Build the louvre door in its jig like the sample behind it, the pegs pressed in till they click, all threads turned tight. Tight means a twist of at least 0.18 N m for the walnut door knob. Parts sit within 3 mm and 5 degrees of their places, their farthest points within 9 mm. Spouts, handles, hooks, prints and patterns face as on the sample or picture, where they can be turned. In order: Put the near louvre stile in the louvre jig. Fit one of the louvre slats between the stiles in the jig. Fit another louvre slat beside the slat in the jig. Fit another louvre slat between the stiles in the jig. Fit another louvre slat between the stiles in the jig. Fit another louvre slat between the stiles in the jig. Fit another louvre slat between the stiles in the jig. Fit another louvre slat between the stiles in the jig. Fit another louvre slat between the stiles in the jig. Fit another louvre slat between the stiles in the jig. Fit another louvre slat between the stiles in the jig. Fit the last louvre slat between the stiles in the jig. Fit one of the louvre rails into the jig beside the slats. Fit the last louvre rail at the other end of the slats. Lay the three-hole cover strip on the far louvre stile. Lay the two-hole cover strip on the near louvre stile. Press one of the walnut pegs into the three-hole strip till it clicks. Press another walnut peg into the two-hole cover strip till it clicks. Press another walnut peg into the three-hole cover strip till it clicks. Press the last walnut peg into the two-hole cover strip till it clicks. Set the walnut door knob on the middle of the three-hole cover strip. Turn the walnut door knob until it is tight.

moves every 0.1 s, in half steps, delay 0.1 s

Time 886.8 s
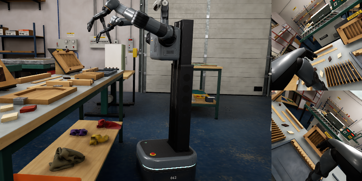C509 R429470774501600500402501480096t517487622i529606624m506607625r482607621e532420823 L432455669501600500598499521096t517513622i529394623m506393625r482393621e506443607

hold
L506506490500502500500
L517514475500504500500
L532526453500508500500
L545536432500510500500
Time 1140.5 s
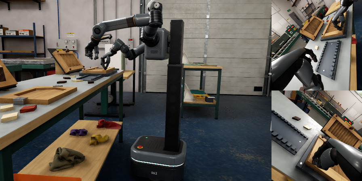C509 R439524723499600499400499508000t517542623i524551625m506547622r487540561e489498806 L428506642500600500570500429026t517483608i527425609m506457574r487459566e529441614

Ri499492496
R499522502t501507497i500500499m500502501r500501500
R499510502t500495500i501510501m500512503r500500504
R499492502t500486501i501515501m500518503r500499506
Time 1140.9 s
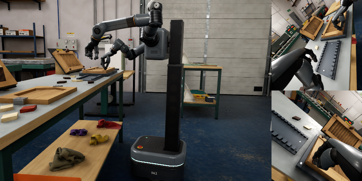C509 R439523723499600500400499508000t517542622i524553625m506548622r487541560e489498806 L428506642500600500570500429026t517483608i527425609m506457574r487459566e529441614

R498472506t499484502i501514501m500519503r500500506
R499466523t499487501i501508499m500513501r500500504
R498472547t500495500i500502499m500504500
R495488574t500499500
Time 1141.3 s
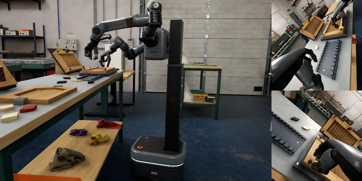C509 R438519726500600500400500508023t517527624i525567625m506567624r487540566e488497807 L427506642500600500570500429026t517483608i527425609m506457574r487459566e529441614

R493498596m500499500e534498579
R492502607m500499500
R494500610
R493500605
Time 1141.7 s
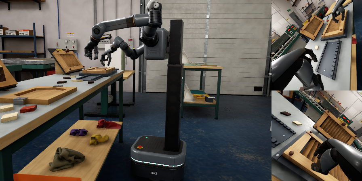C509 R437518747500600500400500508023t517527624i525566625m506567624r487540567e496497823 L427506642500600500570500429026t517483608i527425609m506457574r487459566e529441614

R492500607
R492500607e562486569
R492500607e564480565
R494502608e566480560
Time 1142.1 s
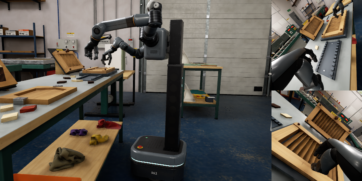C509 R435518770500600500400500508023t517527624i525566625m506566624r487540567e509495839 L427506642500600500570500429026t517483608i527425609m506457574r487459566e529441614

R495502606
R492500607
R492500607
R492500607
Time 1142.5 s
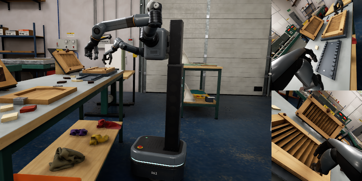C509 R434518794500600500400500508023t517527624i525566625m506566624r487540567e523491850 L427506642500600500570500429026t517483608i527425609m506457574r487459566e529441614

R492500607
R492500607
R494500610e545466521
R492500607e538464518
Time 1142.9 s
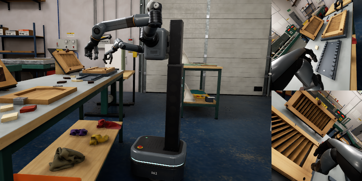C509 R432518817500600500400500508023t517527624i525566625m506566624r487540567e535485857 L427506642500600500570500429026t517483608i527425609m506457574r487459566e529441614

R492500609
R492500607
R495502606
R494500608
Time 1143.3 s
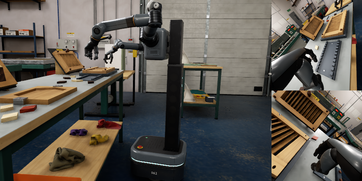C509 R431518841501600500400501508023t517527624i525566625m506566624r487540567e542479860 L427506642500600500570500429026t517483608i527425609m506457574r487459566e529441614

R493500605
R493500605
R492500607
R491500605
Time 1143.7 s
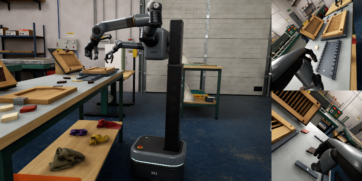C509 R429518864501600500400501508023t517527624i525566625m506566624r487540567e543476860 L427506642500600500570500429026t517483608i527425609m506457574r487459566e529441614

R492502603
R495504591
R497510576
R498526553502500501500
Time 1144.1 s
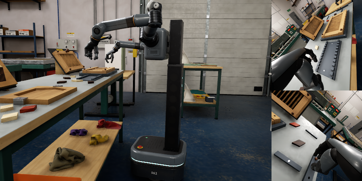C509 R428519885501600500400501508023t517527624i525566625m506566624r487540567e538477859 L427506642500600500570500429026t517483608i527425609m506457574r487459566e529441614

R499542528
R500546511
R499544502
R500534500
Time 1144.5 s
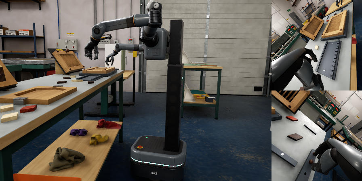C509 R427528891500600500400500508023t517527624i525566625m506566624r487540567e534480858 L427506642500600500570500429026t517483608i527425609m506457574r487459566e529441614

R500526500
R500520500
R500518500
hold
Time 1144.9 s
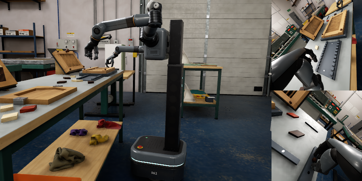C509 R427533891500600500400500508023t517527624i525566625m506566624r487540567e534482857 L427506642500600500570500429026t517483608i527425609m506457574r487459566e529441614

hold
hold
R498502499t500503500i500497500m500498500
R496502498t500505500i500495500m500496500
Ri500495500m500496500
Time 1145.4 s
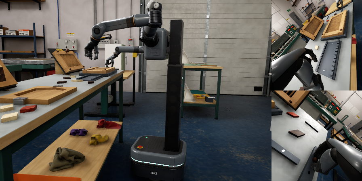C509 R427534891500600500400500508022t517527624i525566625m506566624r487540567e534483857 L427506642500600500570500429026t517483608i527425609m506457574r487459566e529441614

Rt500506500i499495500m500495500
R498502499t500506500i499495500m500495500
Rt500506500i499495500m500495500
Rt501502499i500498499m500495500
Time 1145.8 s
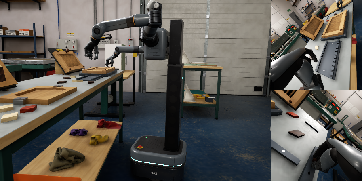C509 R427534891500600500400500508011t516532624i525560625m506559624r487540567e533483857 L427506642500600500570500429026t517483608i527425609m506457574r487459566e529441614

Ri500499499m500495500
Rt501501499m500495500
R500500500m500495500
R500488500t501506499i500498499m500500499r500500499e503488503
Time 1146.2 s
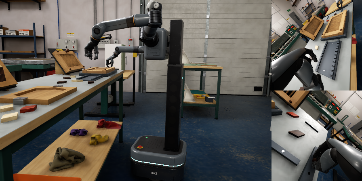C509 R427534891500600500400500508008t516532624i525559625m506554625r487540567e533483857 L427506642500600500570500429026t517483608i527425609m506457574r487459566e529441614

R500476500t501510498i500496499m500499499r500500497
R500466500
R500464500i500495499m500498499r500500497
R500452500t501506498i499493498r500500497
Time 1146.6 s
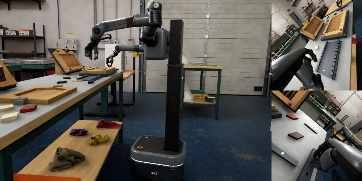C509 R427529891500600501400500508006t516535623i525561625m506554624r487540564e534480858 L427506642500600500570500429026t517483608i527425609m506457574r487459566e529441614

R499442497r500500497
R496438488t501506498r500500497
R490440472
R481460442t501508498r500500497
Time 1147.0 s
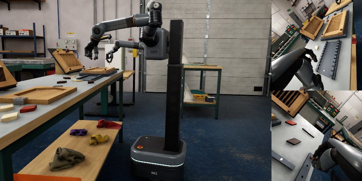C509 R426517889500600501400500508006t516534623i525560625m506553624r487540561e534476859 L427506642500600500570500429026t517483608i527425609m506457574r487459566e529441614

R470480416
R465496401r500501498
R463500396t501509498i499492498m500498499
R464502394t501510497r500501499e473508491
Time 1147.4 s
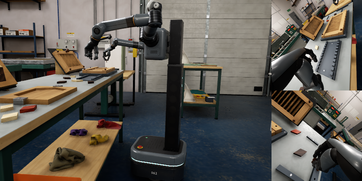C509 R421512873500600501400500508005t516535623i525560625m506553624r487540558e533476858 L427506642500600500570500429026t517483608i527425609m506457574r487459566e529441614

R463500396m500497499r500501499
R463500396t502510497r500501499
R464500394i499491497r500501499
R466502395
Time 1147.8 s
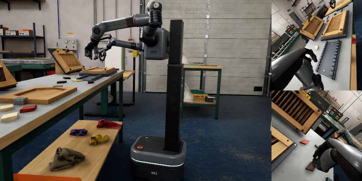C509 R412513847500600501400500508005t516535623i525560625m506553624r487542557e526479856 L427506642500600500570500429026t517483608i527425609m506457574r487459566e529441614

R464500399
R466500404
R470502414
R478510433
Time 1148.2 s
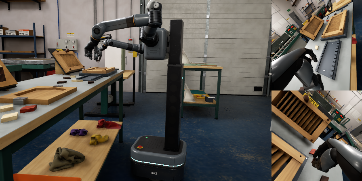C509 R404513826500600501400500508004t516535623i525560625m506552624r486542556e515482850 L427506642500600500570499429026t517483608i527425609m506457574r487459566e529441614

R484516455
R492522477
R499522493e500502500
R502516501e503500503
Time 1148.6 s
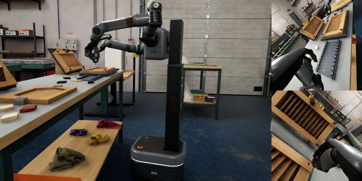C509 R401516817500600501400500508004t516535623i525560625m506552624r486542556e510485845 L427506642500600500570500429026t517483608i527425609m506457574r487459566e529441614

hold
hold
hold
R500502500497500503500
R501506503493500506500m500499499
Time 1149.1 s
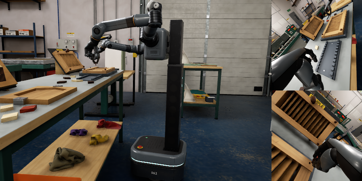C509 R401518817500600500400500508004t516535623i525560625m506552624r486542556e510485846 L427506642500600500570500429026t517483608i527425609m506457574r487459566e529441614

R503506503493500506500
R504506502494500508500
R504506502494500508500
R504508502493500506500
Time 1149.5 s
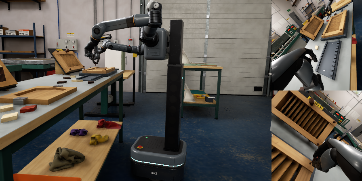C509 R402519818495600496400495508005t516535623i525560625m506553624r486542556e513487847 L427506642500600500570500429026t517483608i527425609m506457574r487459566e529441614

R502508501496500505500
R502512501497500503500
R502512501
R500512500
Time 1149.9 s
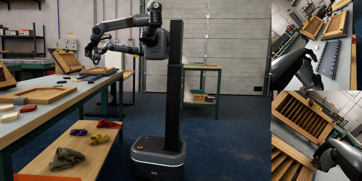C509 R402521818491599492401492508005t516535623i525560625m506553624r486542556e516489848 L427506642500600500570500429026t517483608i527425609m506457574r487459566e529441614

R500508500
Rt503509497i499490496m500499500
hold
hold
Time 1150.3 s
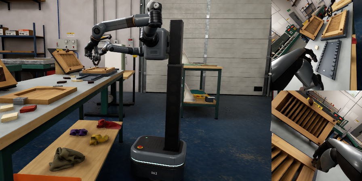C509 R402522818491599492401492508005t516535623i525559625m506553624r486542556e516489847 L427506642500600500570500429026t517483608i527425609m506457574r487459566e529441614

R500504500
R500508500
R500512500
R500514500
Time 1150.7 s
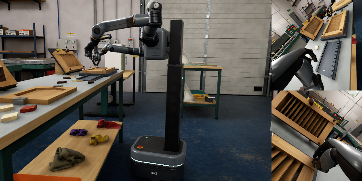C509 R402523818491599492401492508005t516535623i525559625m506552624r486542556e516490847 L427506642500600500570500429026t517483608i527425609m506457574r487459566e529441614

R500512500500500500500
hold
hold
hold
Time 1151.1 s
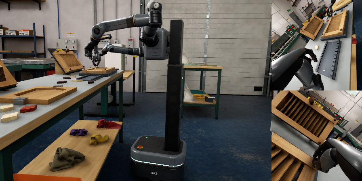C509 R402524818491599492401492508005t516535623i525559625m506552624r486542556e516490847 L427506642500600500570500429026t517483608i527425609m506457574r487459566e529441614

R500508500t502518494i499487495m500497498r500500501
R500512500t504527489i499482493m500492496
R499516502t504529488i498481492m500491496
R501518503m500492496
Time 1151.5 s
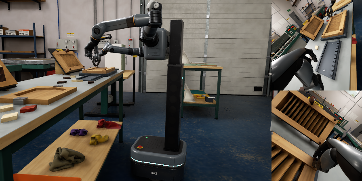C509 R402524817491599492401491508003t516536623i525559625m506551623r486542557e516491847 L428506642500600500570500429026t517483608i527425609m506457574r487459566e529441614

R501522503t505527488i498479491m500495497r500500499
R498526504t506526488i498478490m500498499
R498526504
Rt507525490i498478491m500493496
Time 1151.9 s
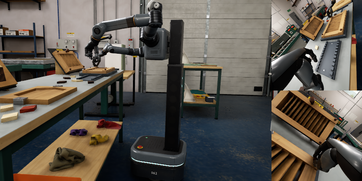C509 R402525817490599492401490508000t515538622i525560625m506548621r486542557e516491847 L428506642500600500570500429026t517483608i527425609m506457574r487459566e529441614

hold
hold
R500512504t503513496i499488496m500497498
R500502504t500500499i500499500m500501501
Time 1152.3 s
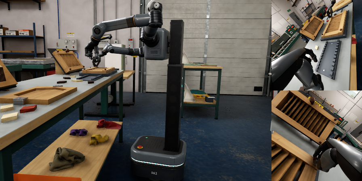C509 R402525817490599492401490508000t515539622i525561625m506547621r486542556e516491847 L428506642500600500570500429026t517483608i527425609m506457574r487459566e529441614

R498500504t500499500i500501500m500502501
R499498502t500499499m500503500
R498492499504502495500t500499499i500502499m500504500
R498484495508502490500t500498499i500502499m500504500
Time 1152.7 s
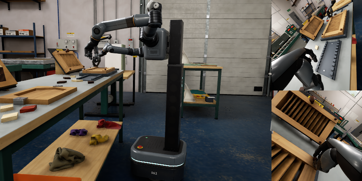C509 R402525818491599492401492508003t515536623i525563626m506548622r486542556e516491847 L427506642500600500570499429026t517483608i527425609m506457574r487459566e529441614

R496480494512500488500t500496500i500503499m500505500
R499482493511500489500i500502500m500506501r500499502
R500488496505500493500t501498501i500499500m500508502r500499505
R500496500502500496500t501498501i500497500m500507502r500499505
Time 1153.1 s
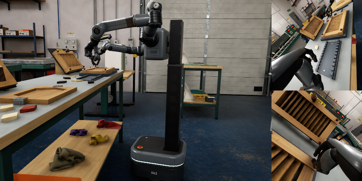C509 R402522817499600499400499509010t515533622i525566625m506554622r487542557e511488845 L427506642500600500570500429026t517483608i527425609m506457574r487459566e529441614

Rm500505502r500499505
Rt501499501m500503501r500499505
Rt501501501i500497500m500499501r500499505
R500498500t501504501i500495500m500496501
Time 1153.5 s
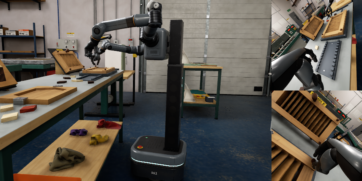C509 R402521817500600500400500509014t516531623i525563625m506561624r487541563e510487845 L427506642500600500570500429026t517483608i527425609m506457574r487459566e529441614

Rt501505500
Rt500506500i499495500m500495500
R500502500t500506500i500495500m500494500
R500504500i499495500m500494500
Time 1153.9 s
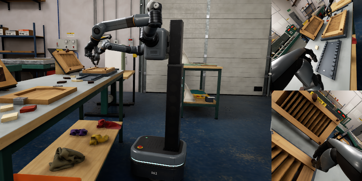C509 R402521817500600500400500509006t517536624i524558625m506557625r487540566e510487845 L427506642500600500570500429026t517483608i527425609m506457574r487459566e529441614

R500506500t500505500i499495500
R500510500t500504499i500497499m500498499
R500516500t501509497i500495498m500496498r500500498
R503522499t501512495i499493497m500494497r500500497
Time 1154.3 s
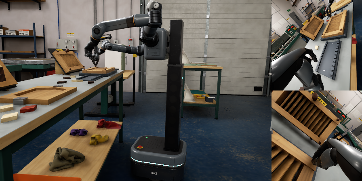C509 R401522817500600500400500509000t517540624i524553625m506551625r487540566e510487845 L427506642500600500570500429026t517483608i527425609m506457574r487459566e529441614

R503530499t501507498i500496499m500497499
R503536499r500500497
R504540502r500501498
Rt501507498i500495498m500498499r500501498
